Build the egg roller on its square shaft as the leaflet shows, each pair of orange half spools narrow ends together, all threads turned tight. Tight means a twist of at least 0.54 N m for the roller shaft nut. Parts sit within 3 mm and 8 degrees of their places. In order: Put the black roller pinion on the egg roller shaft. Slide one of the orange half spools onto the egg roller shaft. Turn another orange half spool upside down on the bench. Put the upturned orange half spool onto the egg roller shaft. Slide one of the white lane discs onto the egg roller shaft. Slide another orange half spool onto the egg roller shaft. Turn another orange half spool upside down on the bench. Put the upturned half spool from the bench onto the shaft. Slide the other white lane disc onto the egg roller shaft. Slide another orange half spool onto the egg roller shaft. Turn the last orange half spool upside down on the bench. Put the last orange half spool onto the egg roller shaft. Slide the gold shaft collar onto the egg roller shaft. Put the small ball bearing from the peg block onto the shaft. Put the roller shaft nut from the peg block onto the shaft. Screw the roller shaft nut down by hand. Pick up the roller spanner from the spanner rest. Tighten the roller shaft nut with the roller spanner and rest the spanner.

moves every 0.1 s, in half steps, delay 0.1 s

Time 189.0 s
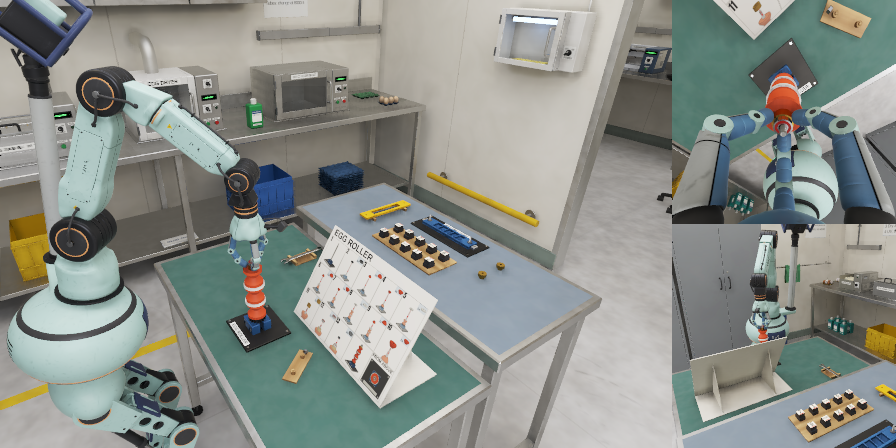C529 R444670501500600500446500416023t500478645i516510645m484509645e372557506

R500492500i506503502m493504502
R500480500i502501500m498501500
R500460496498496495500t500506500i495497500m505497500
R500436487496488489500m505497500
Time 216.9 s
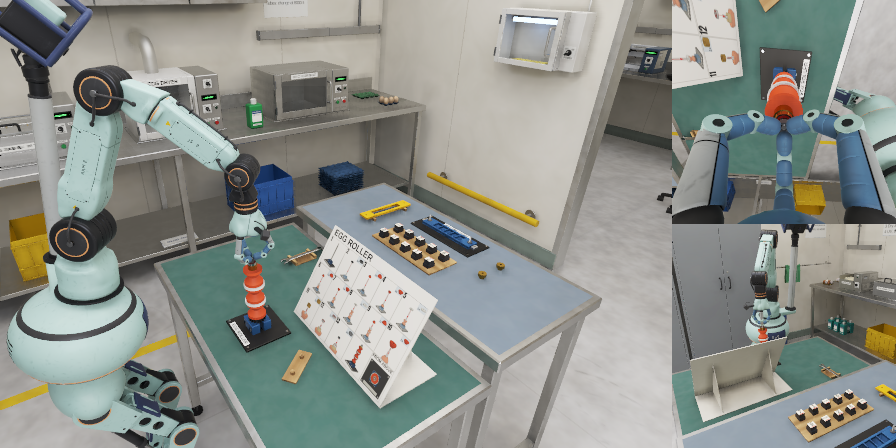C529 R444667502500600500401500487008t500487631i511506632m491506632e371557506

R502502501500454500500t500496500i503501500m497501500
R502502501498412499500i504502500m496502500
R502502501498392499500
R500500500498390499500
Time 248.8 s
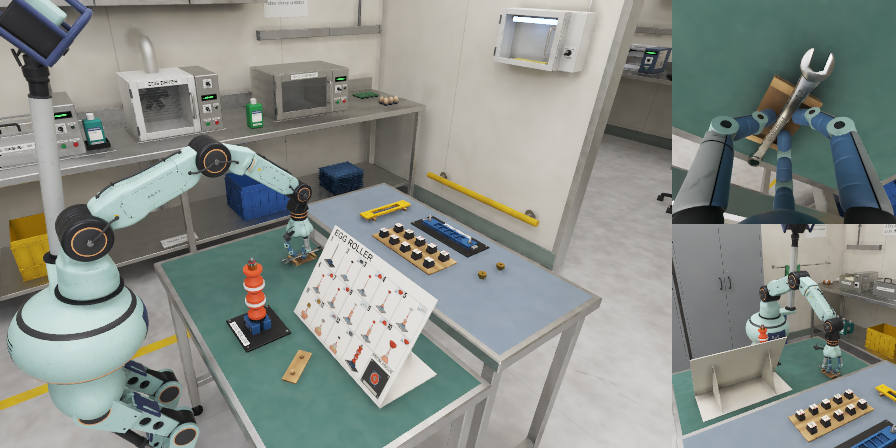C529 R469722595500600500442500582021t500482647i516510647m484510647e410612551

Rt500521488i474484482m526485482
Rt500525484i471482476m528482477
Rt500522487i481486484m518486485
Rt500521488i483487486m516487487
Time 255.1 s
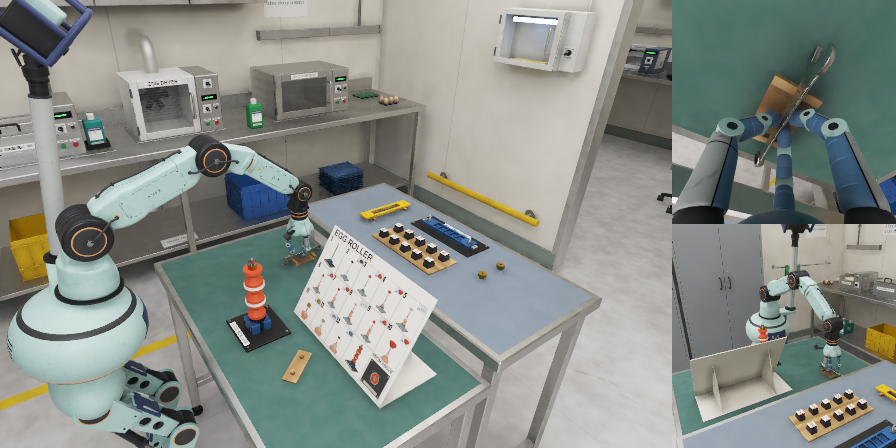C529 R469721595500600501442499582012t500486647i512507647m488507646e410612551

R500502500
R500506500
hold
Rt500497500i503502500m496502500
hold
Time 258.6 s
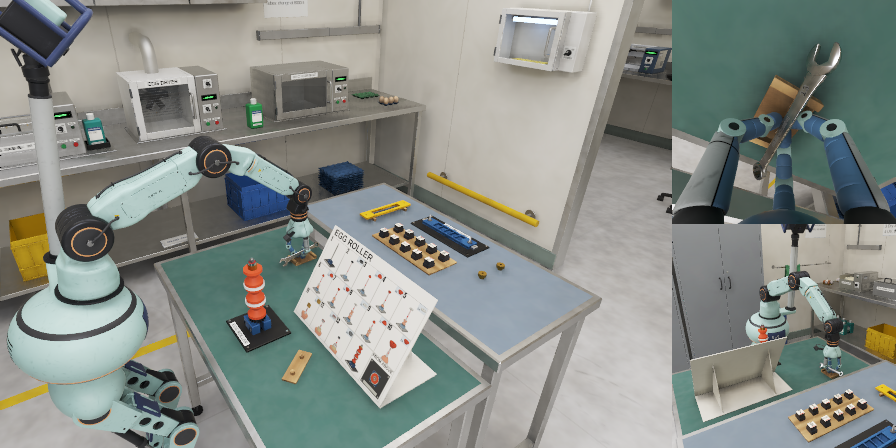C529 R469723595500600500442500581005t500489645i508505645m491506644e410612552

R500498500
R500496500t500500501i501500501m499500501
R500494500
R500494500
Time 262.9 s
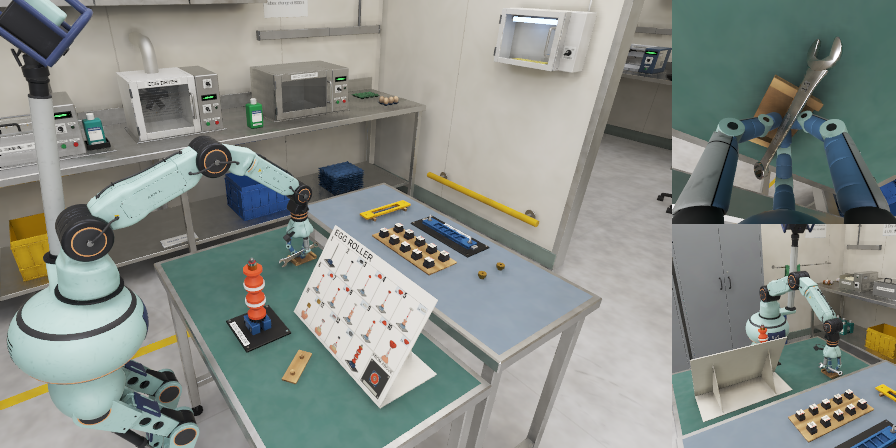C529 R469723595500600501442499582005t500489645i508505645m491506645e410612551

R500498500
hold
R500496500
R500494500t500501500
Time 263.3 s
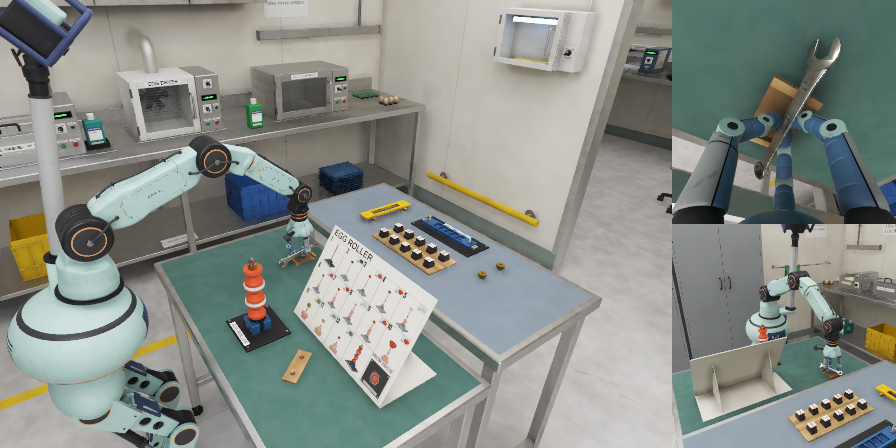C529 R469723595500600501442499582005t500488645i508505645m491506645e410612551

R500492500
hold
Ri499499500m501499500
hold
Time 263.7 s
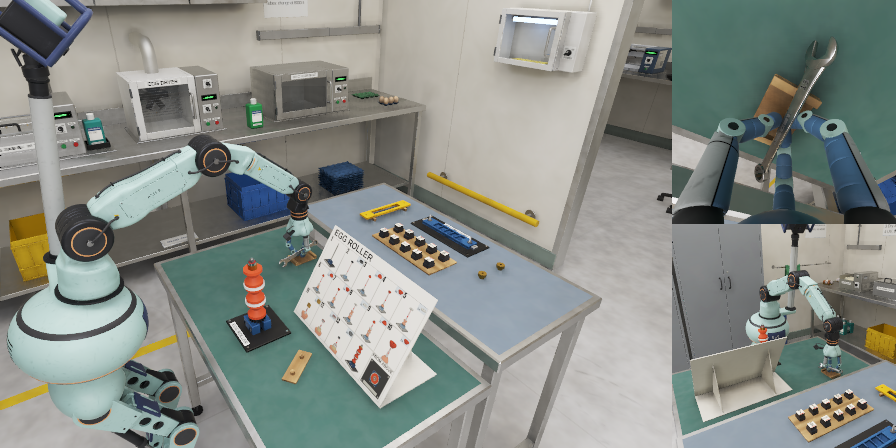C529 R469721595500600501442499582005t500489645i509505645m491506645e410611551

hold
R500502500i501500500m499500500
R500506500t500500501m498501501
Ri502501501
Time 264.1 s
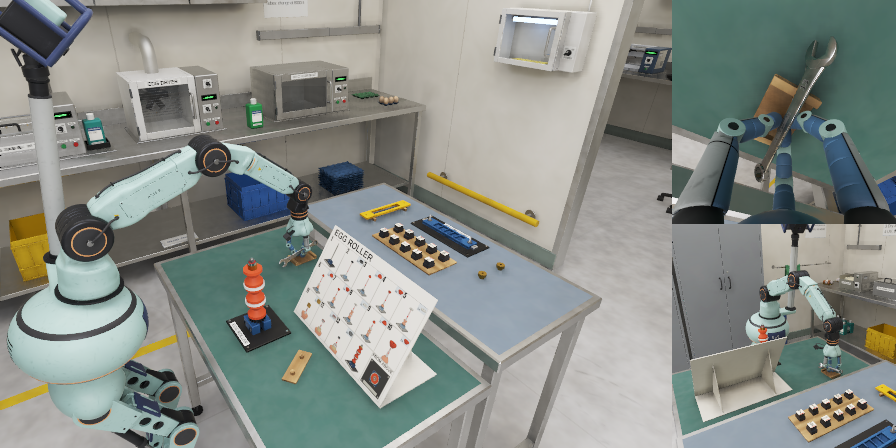C529 R469722595500600501442499582005t500489645i508505645m491505645e410612551

R500502500
Rt500499500i502501501m498501501
Rt500496500i504502501m497502501
Rt500495500i505503501m496502501
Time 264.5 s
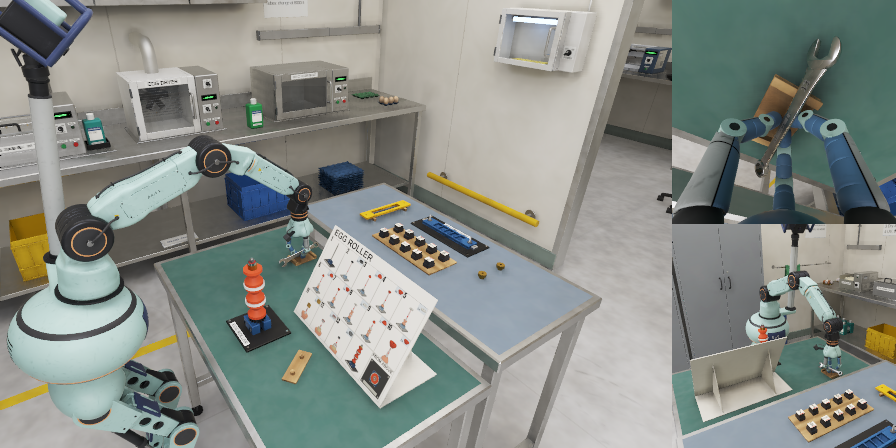C529 R469722595500600501442499582009t500488646i510506646m489506646e410612551

Rt500496500
Rm498501500
Rt500497500i503502500m497502500
Rt500497500
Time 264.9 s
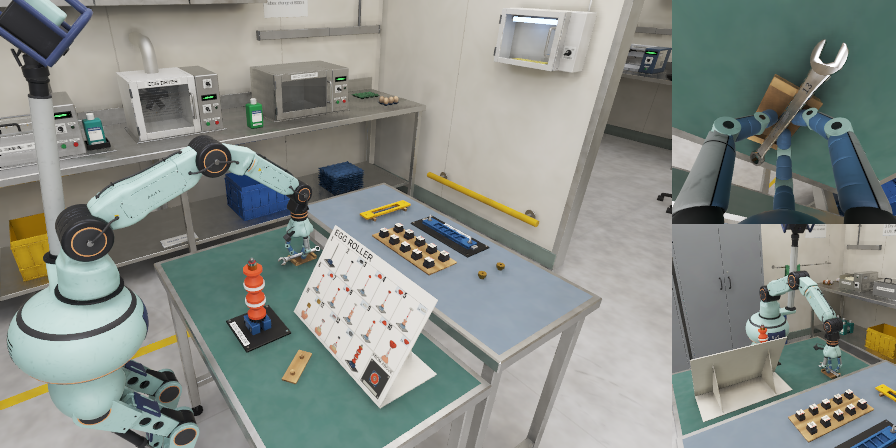C529 R469722595500600501442499582018t500483647i515509647m485509647e410612551

hold
Ri501500500
Rt500497500i503501500m497501500
hold
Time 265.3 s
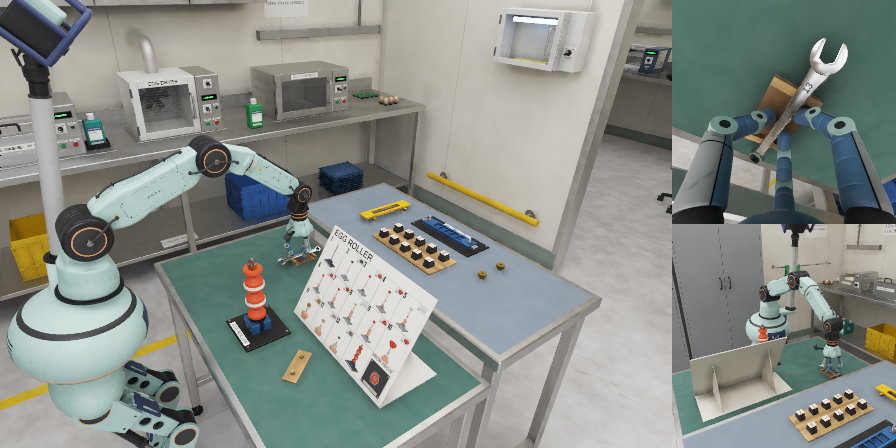C529 R469722595500600501442499582024t500480647i517510647m483510647e410612551

Rm498501500
hold
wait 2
R496500498498498499500
R495502496
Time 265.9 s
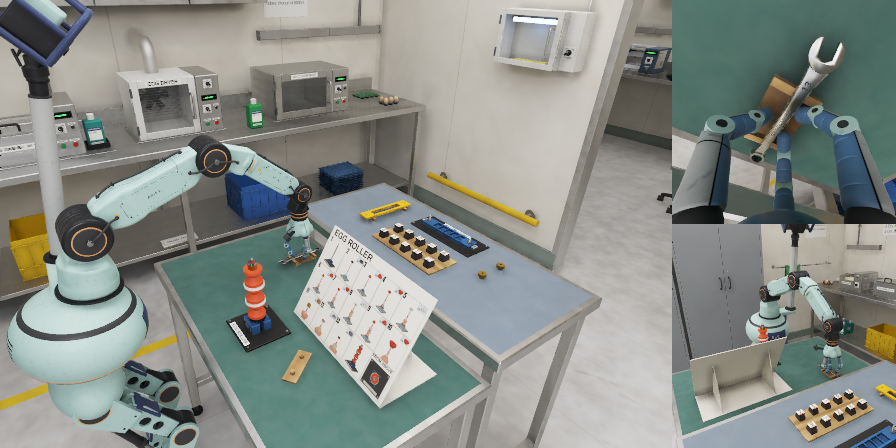C529 R469722595500600500442500582029t500477647i519511647m481511647e410612551

hold
hold
Rt500505500i496497500m505497500
hold
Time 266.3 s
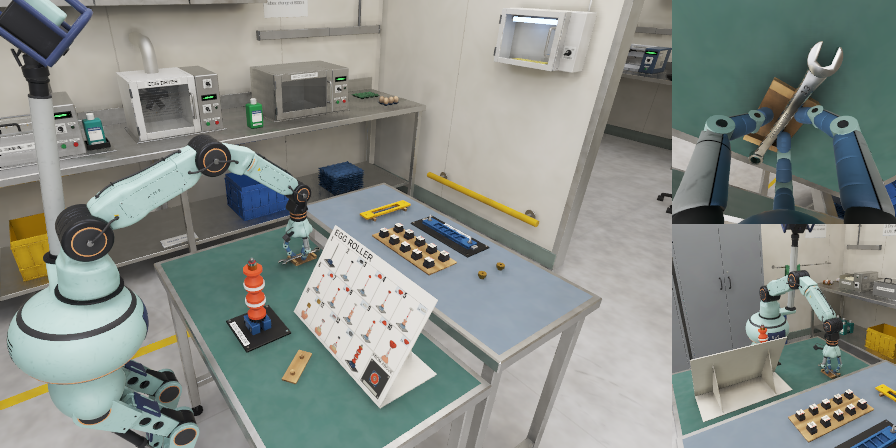C529 R468723595500600500442500581027t500478647i519511647m482511647e410611551

Rt500505500i495497500m505497500
Rt500503499i495497498m505497498
Rt500512494i485491491m515491491
Rt500519490i478486485m522487485
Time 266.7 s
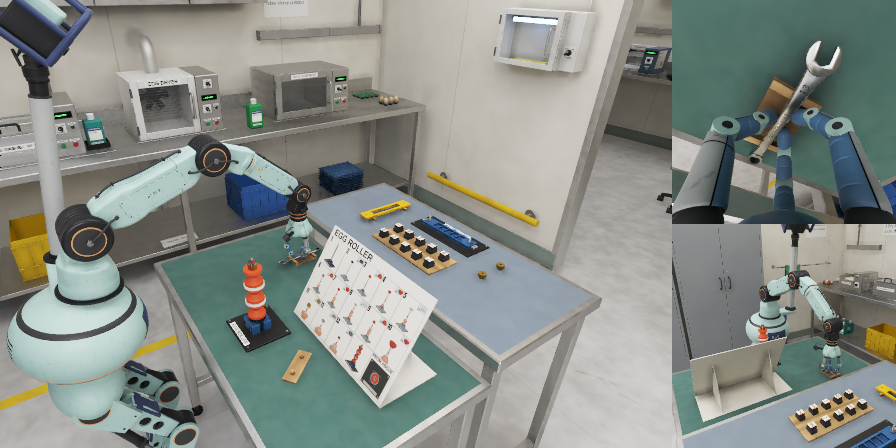C529 R468723595500600500442500581014t500482646i512508645m489508645e410611551

Ri483488488m517488488
Ri487489491m513489490
Rt500517491i488490492m512490491
Rt500517492i489491493m511490492
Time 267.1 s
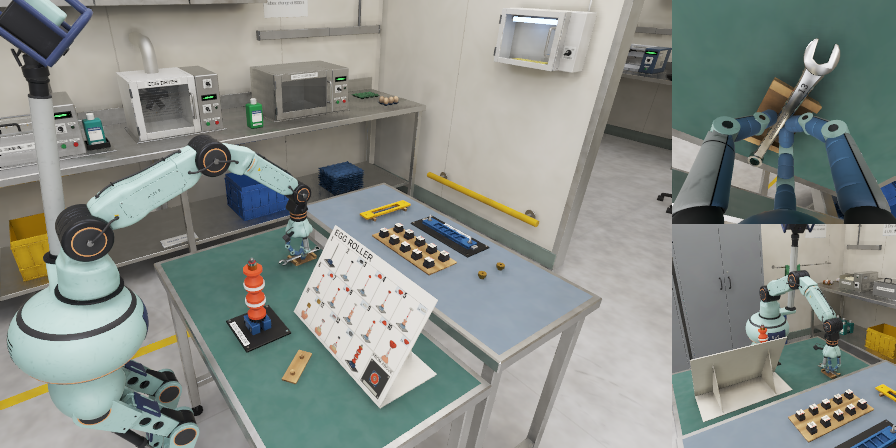C529 R468723595500600500442500581007t500483646i506506642m494507642e410611551

Rt500516492
Ri490491493m510491493
Rt500518490i488490490m513489490
Rt500524486i481486484m520485483
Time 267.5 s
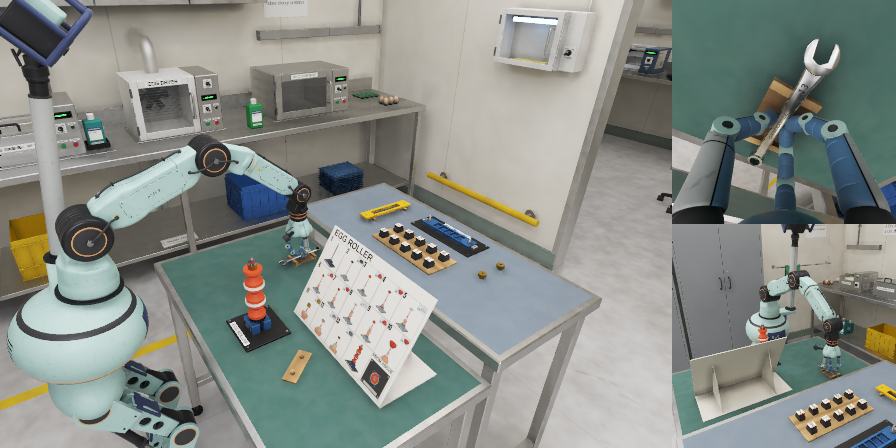C529 R468723595500600500442500581007t500483646i506507643m494507643e410611551

Ri480485483
Rt500525485i480485483m521484482
R498498499m521485482
hold
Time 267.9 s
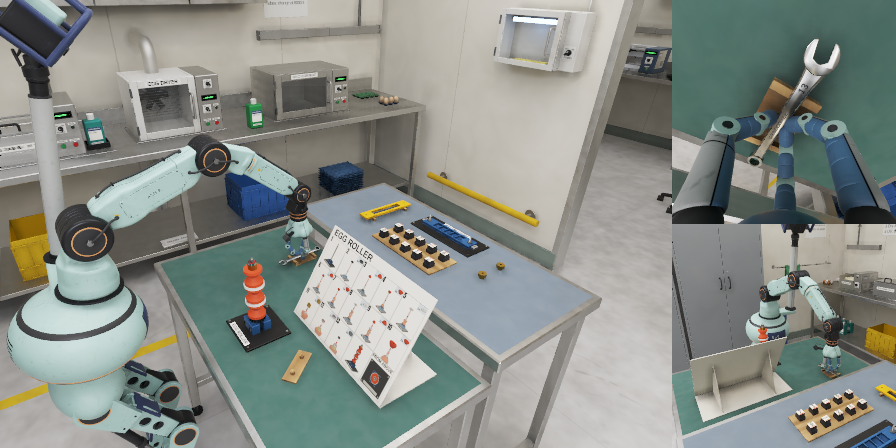C529 R468723594500600500442500581006t500483646i505506642m495506642e410611551

R500496500m520485483
R500494500t500525486
R500492500
hold
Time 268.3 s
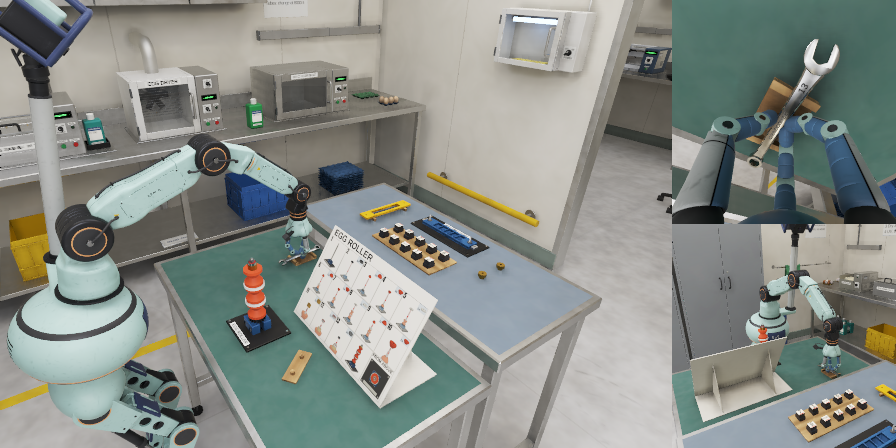C529 R468721594500600500442500581006t500483646i505506642m495506642e410610551

hold
Rt500524486i481486484
hold
Ri481486485m519486484
hold
R500498500
R500496500
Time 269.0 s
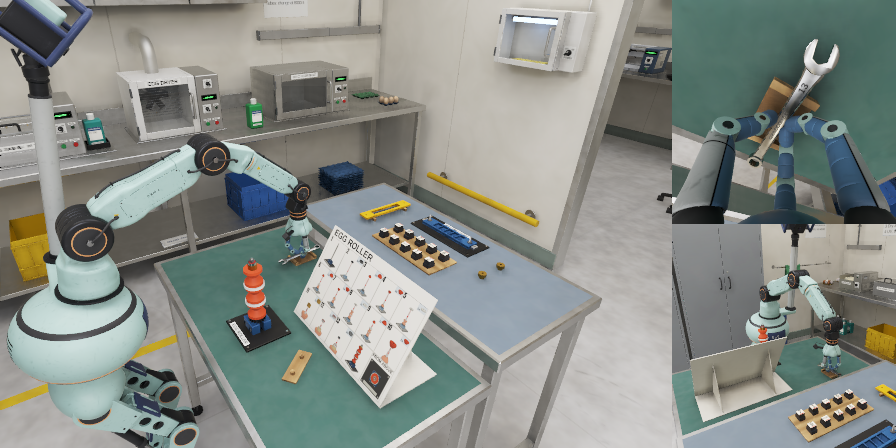C529 R468721594500600500442500581006t500483646i505506642m495506642e409610551

R500490500
R499474497
R497452492500502500500
R495430469497514501500
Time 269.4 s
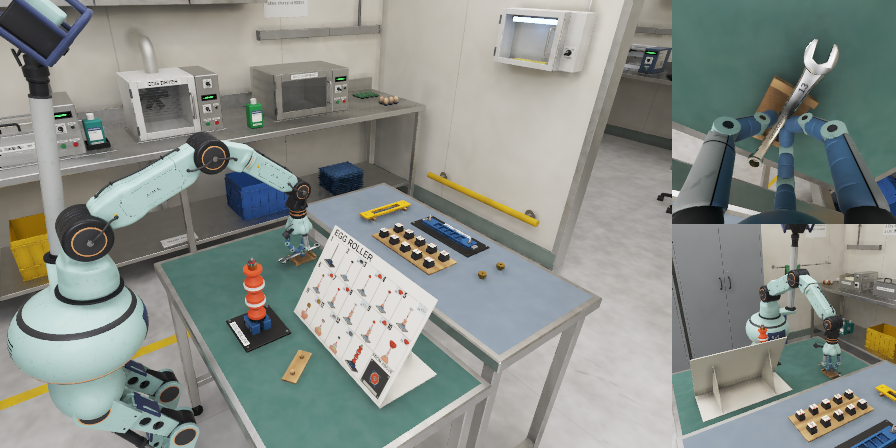C529 R468717594500600500442500581006t500483646i505506642m495506642e408606550

R492416441497526503500
R487418413497536505500t500523487i482486485
R485428398497544505500
R484434391496548505500
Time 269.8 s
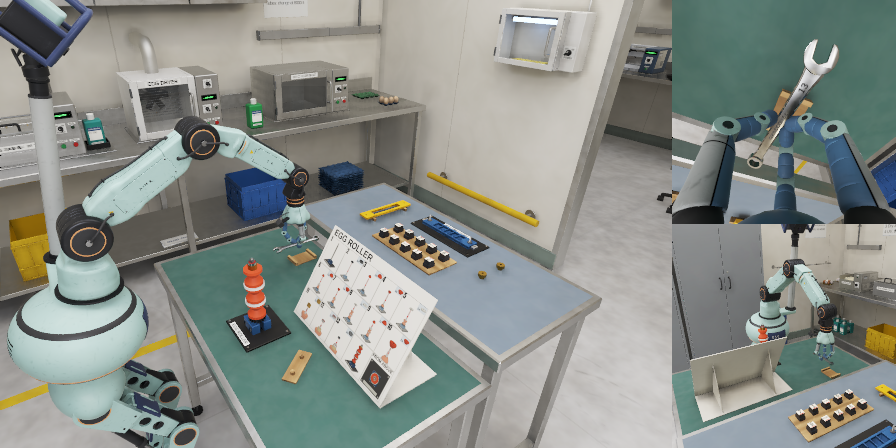C529 R466701580498600498460501592006t500483646i506506642m495506642e404590539

R483436393493550506500
R485434389493552506500
R485434389493552506500
R484436391494552504500
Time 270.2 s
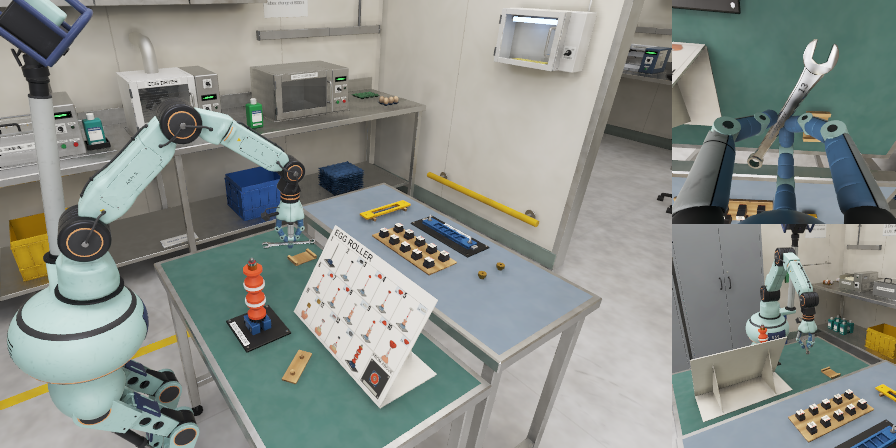C529 R463687557495600496496503600006t500483646i506506642m495506642e397577527

R483434389494554504500
R483434389493556506500
R483436389493558506500
R484442387494558504500
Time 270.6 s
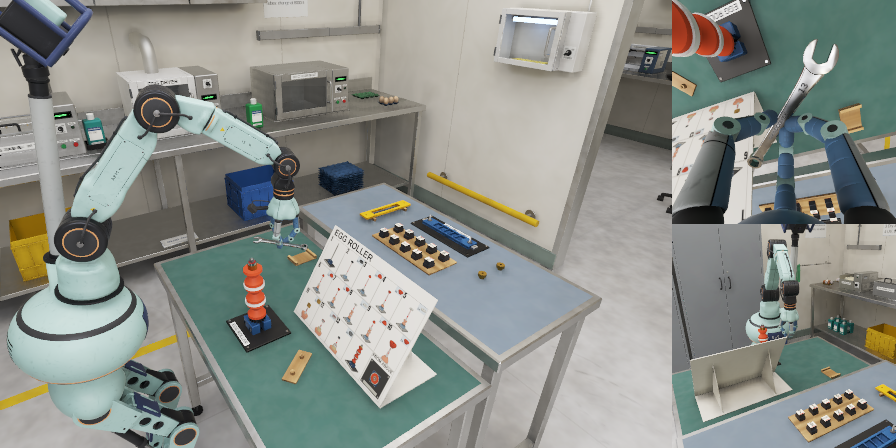C529 R459673533490599496535508593006t500483646i506506642m495506642e390568516

R483444384494560504500
R483452384493562506500
R483458380493566506500
R484468378492566503500
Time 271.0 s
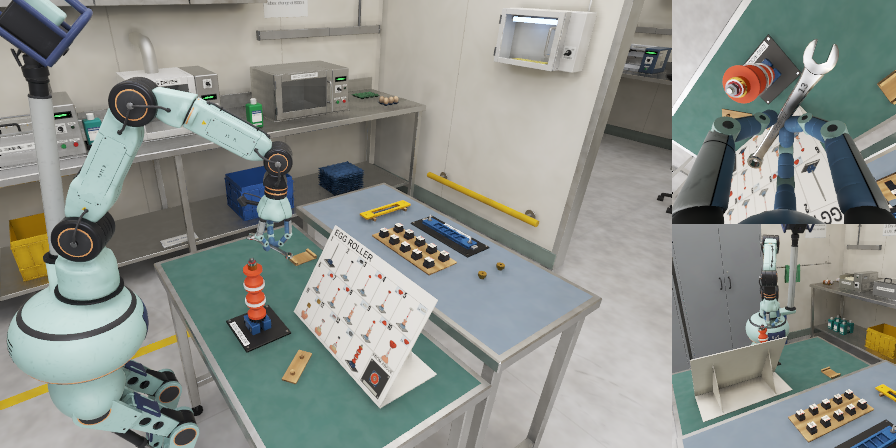C529 R455661509486599497573512567006t500483646i506506642m495506642e384563507

R482478377492568503500
R482490377493568506500
R481504383493566506500
R482526424494552504500
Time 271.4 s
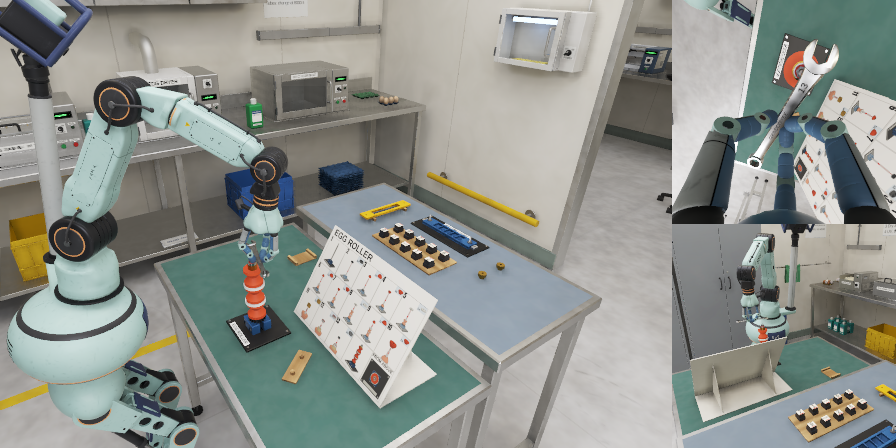C529 R451657483482598501596517523006t500483646i506506642m495506642e384562499

R483542470495534502500
R488540501496516500500
R493530510
R497518507500500500500
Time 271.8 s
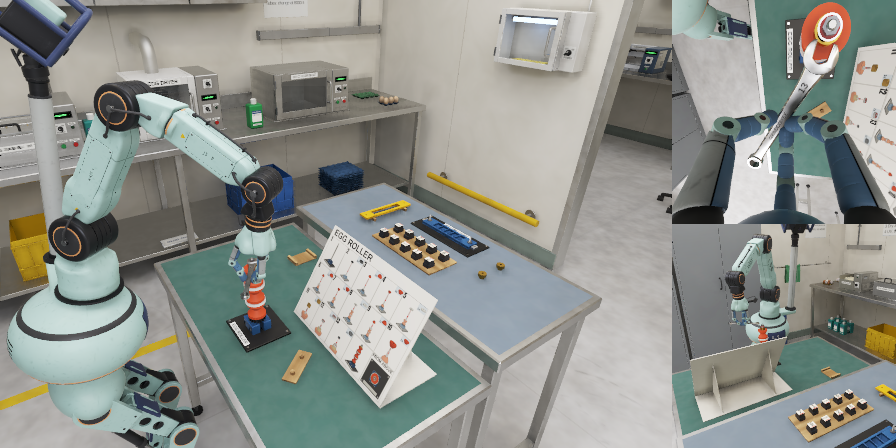C529 R448665477482598502598518502006t500483646i506506642m495506642e385563498

hold
hold
hold
hold
hold
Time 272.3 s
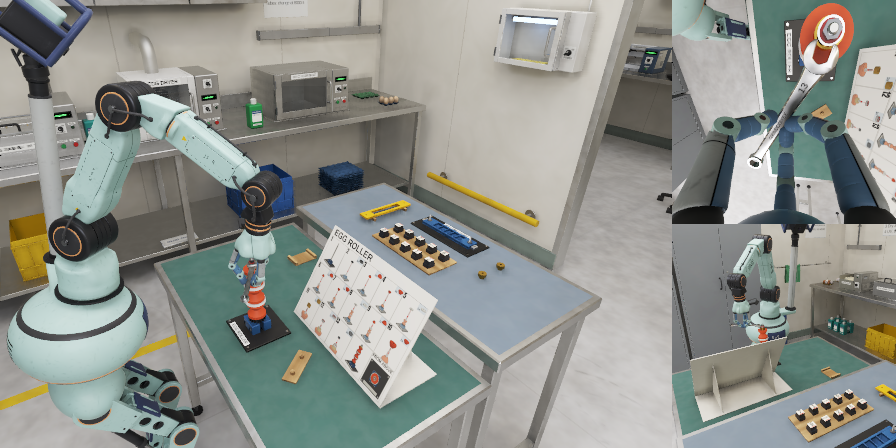C529 R448666477481598502598518502006t500483646i506506642m495506642e386563498

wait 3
R485500500502520496500
R471500500502538492500
R476498500501528494500
hold
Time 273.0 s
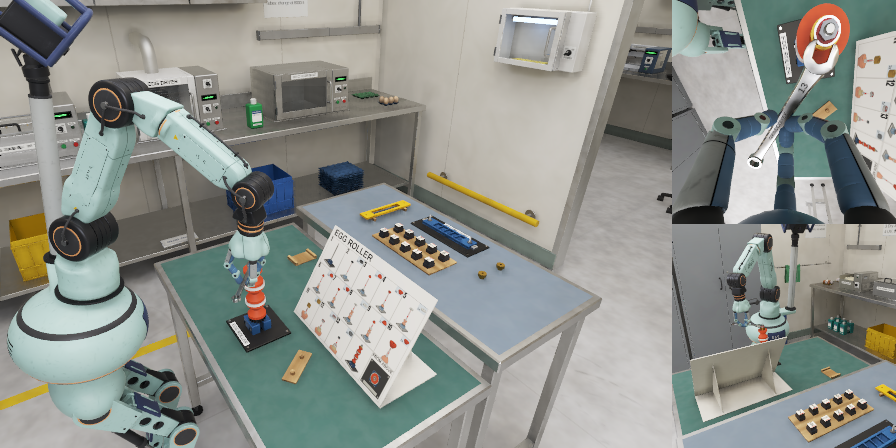C529 R444666477486599506598515484006t500483646i506506642m495506642e381561498

R500500500500502500500
hold
R500500500
R500502504
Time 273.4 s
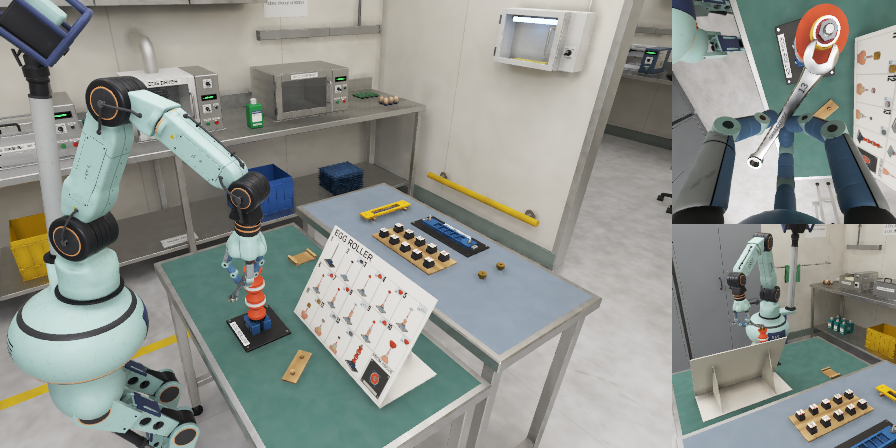C529 R444666477486599506597515483006t500483646i506506642m495506642e381561498

R499506506
R498506508
R499502511
R499500513
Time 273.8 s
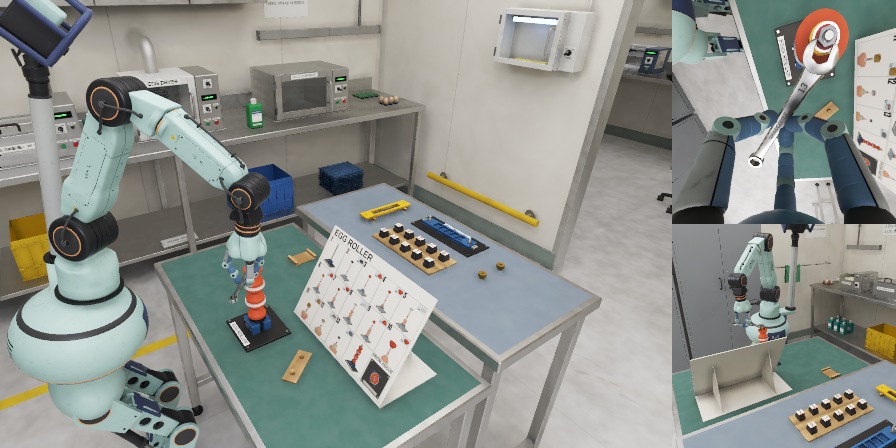C529 R444668479486599506597515483006t500483646i506506642m495506642e381561499

R499500513m518486485
R499498511
hold
R499500502
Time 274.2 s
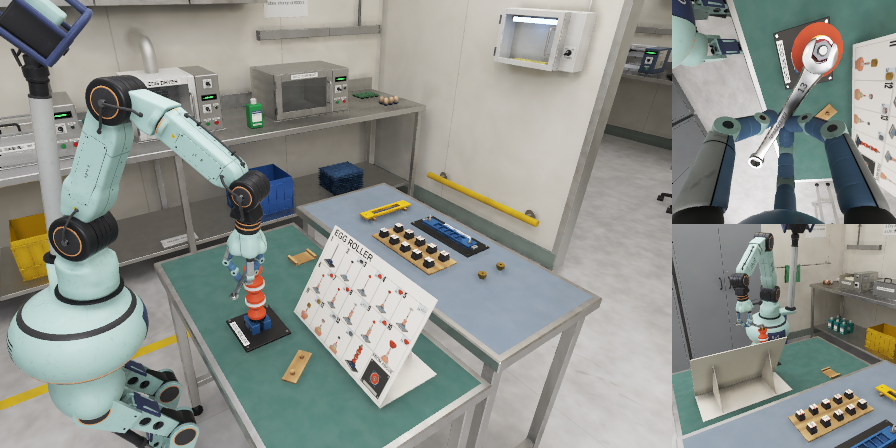C529 R443667481486599505597515483006t500483646i506506642m495506642e380561499

hold
hold
hold
R496500500502506501500
R491500500502514501500
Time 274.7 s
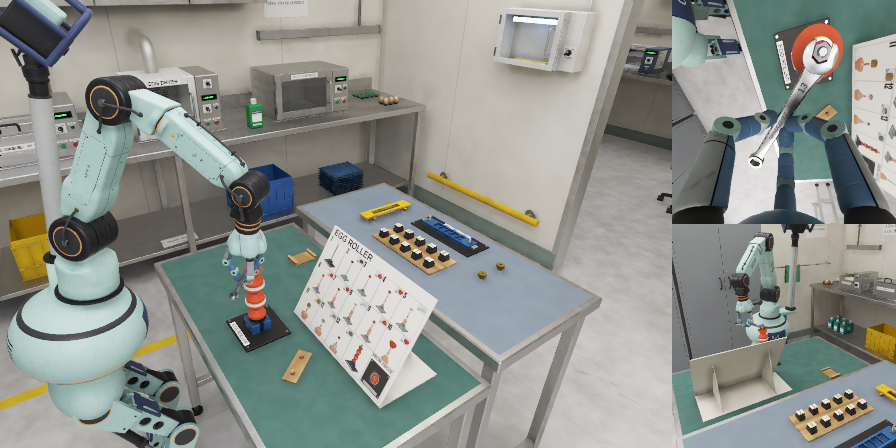C529 R443667481486599506597515482006t500483646i506506642m495506642e380561499

R488500501500516500500
R488500501500516500500
R488498501500516500500
R488498501500518500500
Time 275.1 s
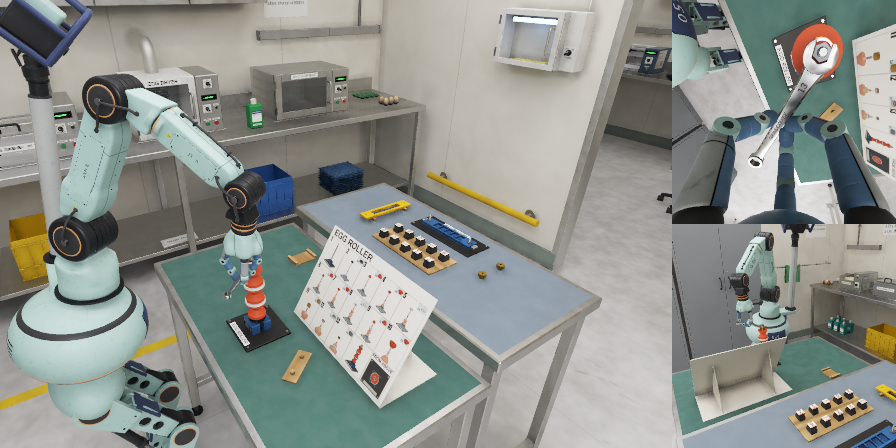C529 R441667482487599508594515470006t500483646i506506642m495506642e378560499

R488500501500516500500
R488500501500516500500
R489500504500516500500
R489500504500516500500
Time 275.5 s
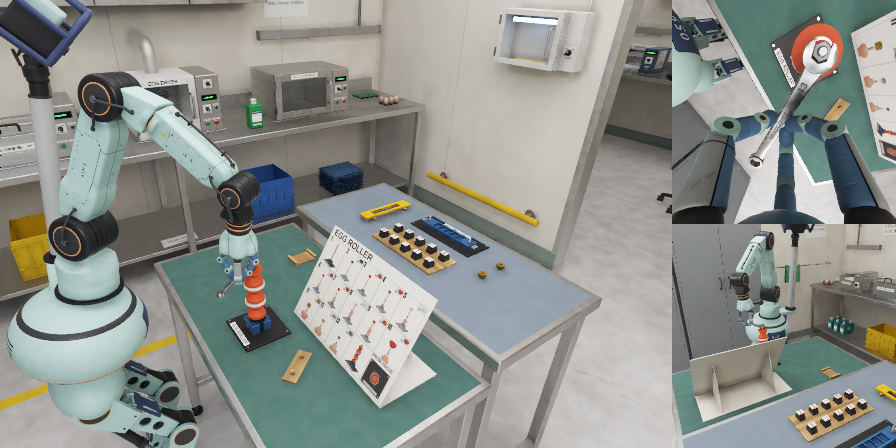C529 R438668482488599509590515459006t500483646i506506642m495506642e376559500

R488500503500516500500
R488498503500516500500
R489500504500516500500
R489500504500516500500
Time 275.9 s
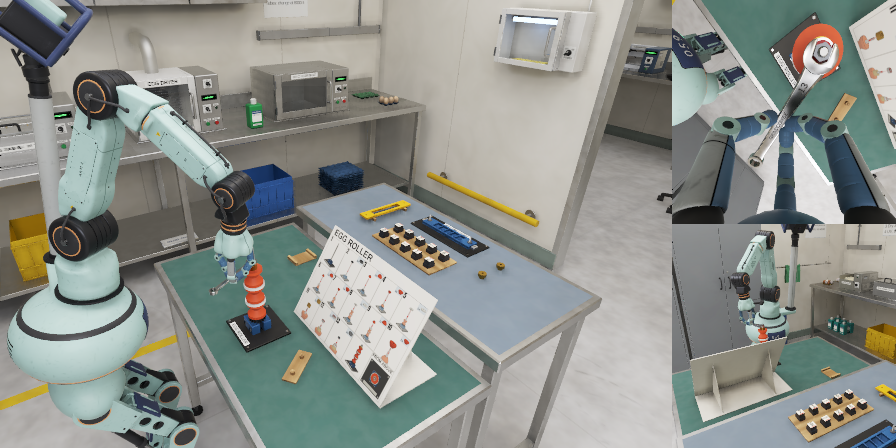C529 R436668483489599511584515448006t500483646i506506642m495506642e373558500

R489500504500516500500
R489500506500516500500
R490500507502516501500
R490498507502516501500
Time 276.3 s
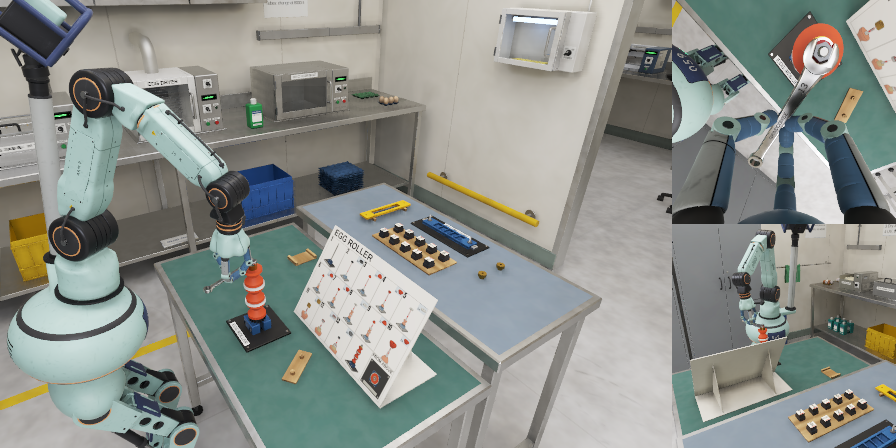C529 R433668484490599512577515438006t500483646i505506642m495506642e371557501

R491498505500516500500
R490500507500516500500
R490500507500516500500
R490500507500516500500
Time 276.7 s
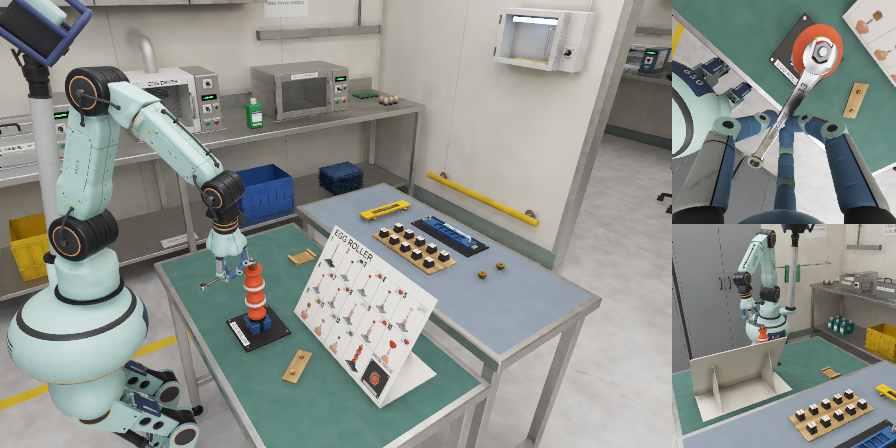C529 R431667486492599513569515429006t500483646i506506642m495506642e369556502

R490500507500516500500
R490498507500516500500
R492498507500516500500
R491500509500516500500
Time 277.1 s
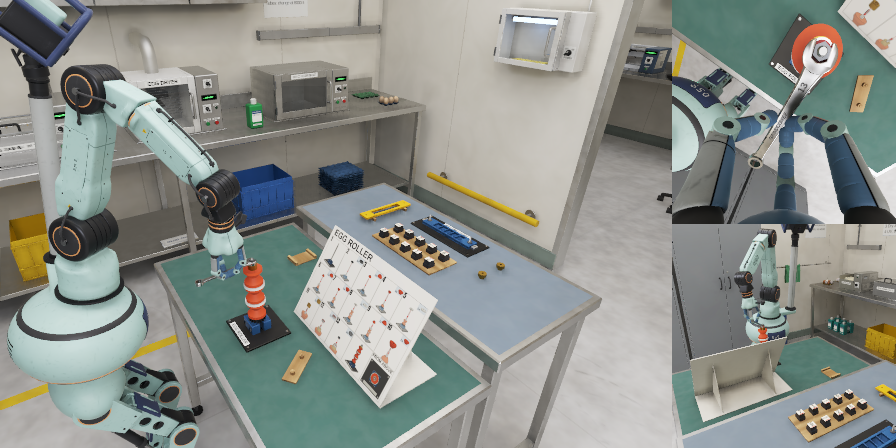C529 R430667487493599514560515421006t500483646i506506642m495506642e366555502

R491500509500516500500
R492500507500516500500
R492500507500516500500
R491500509500516500500
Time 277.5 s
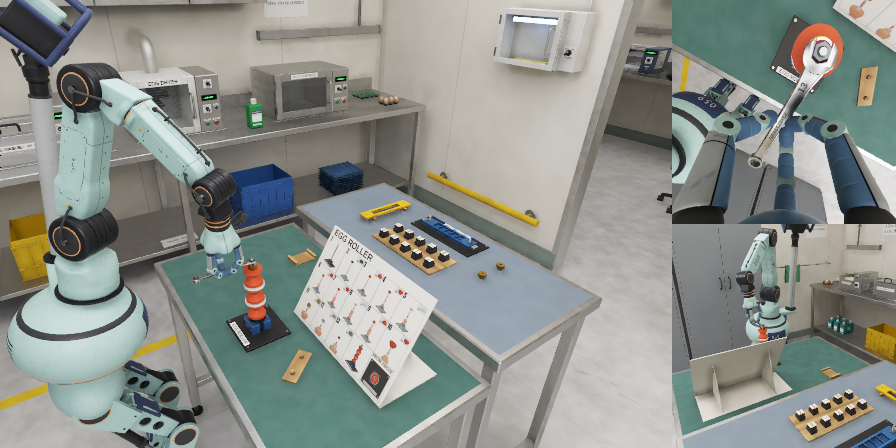C529 R428668489495599515550515415006t500483646i506506642m495506642e364555503

R493500510500516500500
R493498510500516500500
R494498508500516500500
R494500508501516498500
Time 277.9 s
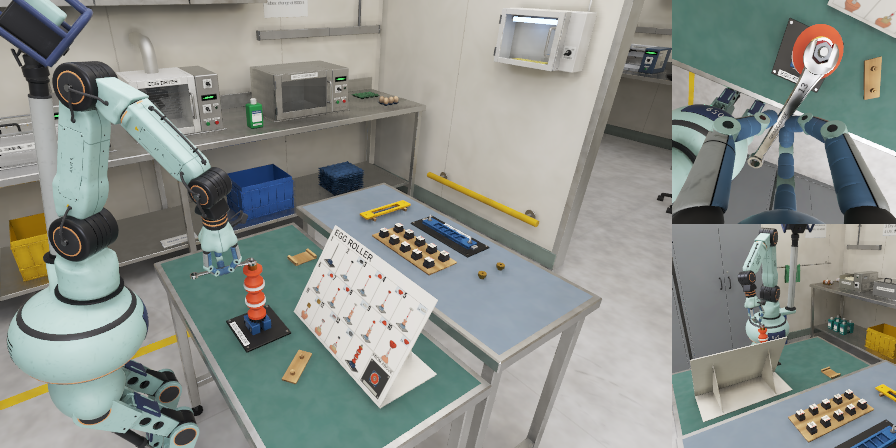C529 R427667491497599515539515409006t500483646i506506642m495506642e361554504

R493500510503516499500
R493500510502516501500
R495500511500516500500
R495498511500516500500
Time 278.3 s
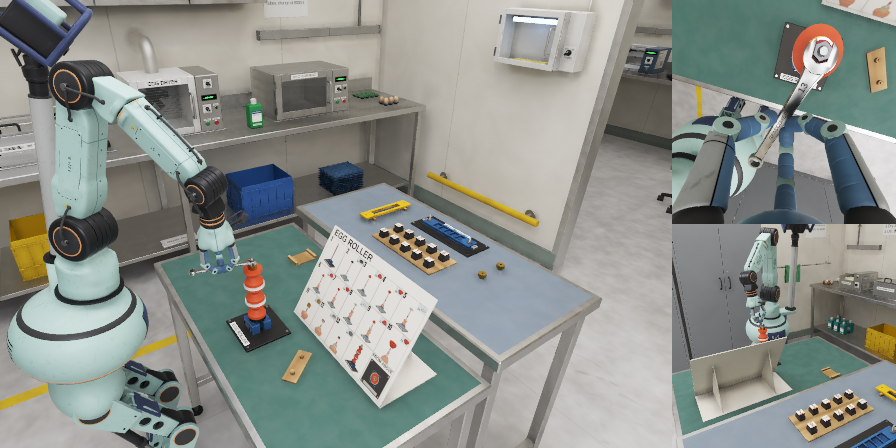C529 R425668493499599516528516405006t500483646i506506642m495506642e359554505

R495498511500516500500
R495500511500516500500
R495500511500516500500
R497498512500516500500
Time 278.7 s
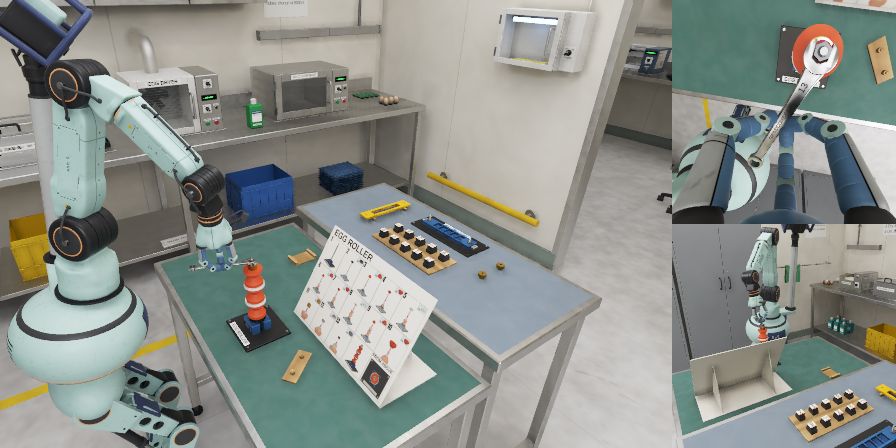C529 R424667496501599516516515403006t500483646i506506642m495506642e357553506

R497500512500516500500
R498500510500516500500
R498500510502516501500
R497500512502516501500
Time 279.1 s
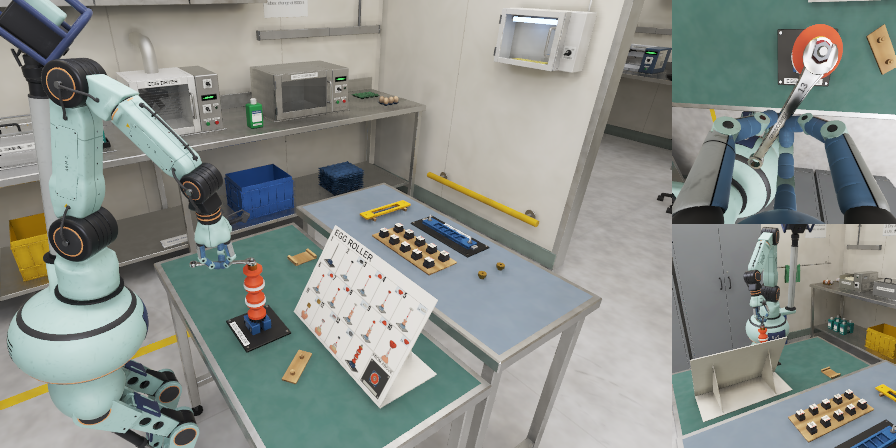C529 R424667498502599516504516401006t500483646i506506642m495506642e355553506

R497500512500516500500
R499498513500516500500
R499498513500516500500
R499500511500516500500
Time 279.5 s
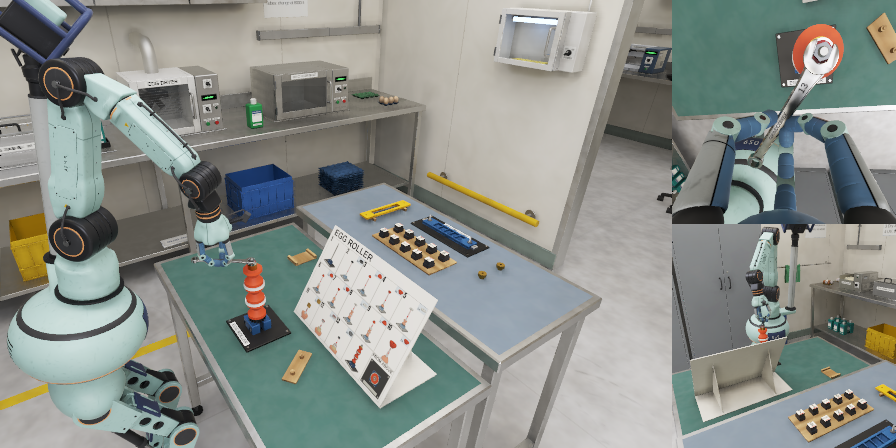C529 R424667501504599515492516402006t500483646i506506642m495506642e353553507

R499500511500516500500
R499500513500516500500
R499500511500516500500
R501498512501516498500
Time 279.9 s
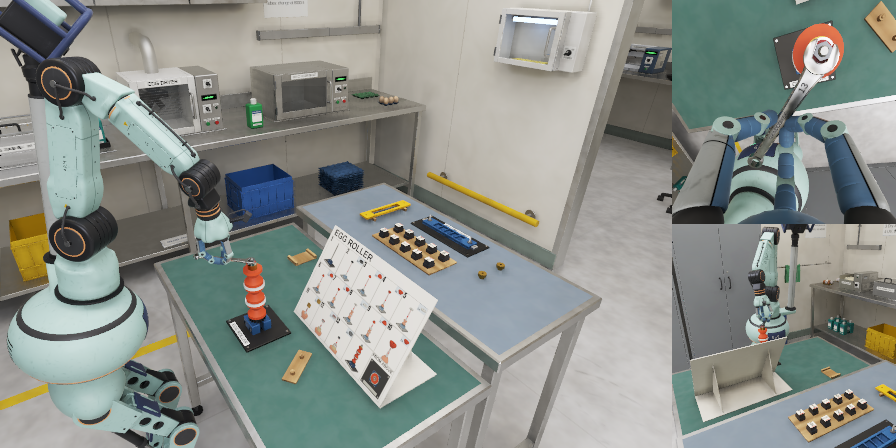C529 R424668503506599514480515403006t500483646i506506642m495506642e352552507

R501498512501516498500
R501498512500516500500
R501500512500516500500
R501500512500516500500
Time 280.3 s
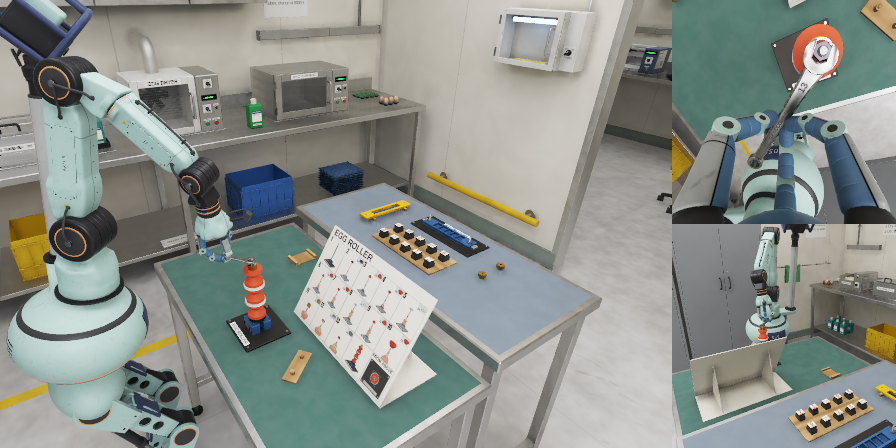C529 R424667505508599514468515406006t500483646i506506642m495506642e350552507

R501500512502516501500
R503500512502516501500
R504500511500516500500
R504498511500514500500
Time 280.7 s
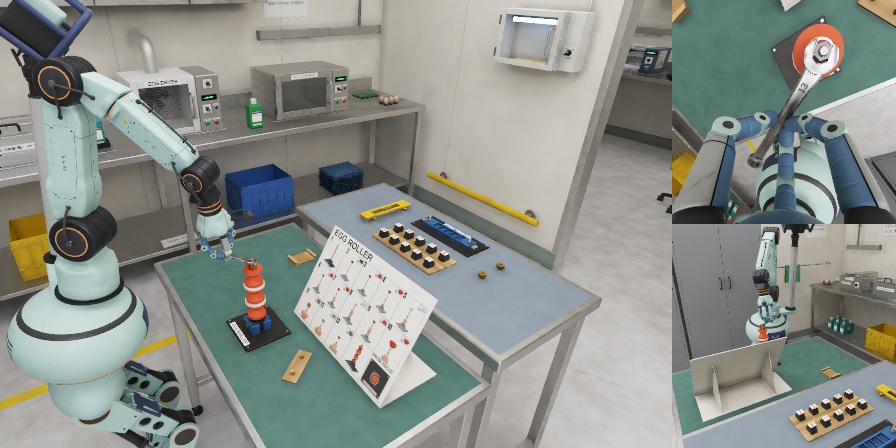C529 R425667508509599513457515411006t500483646i505506642m495506642e350552507

R504498511500516500500
R504500511500516500500
R504500511500516500500
R504500511500516500500
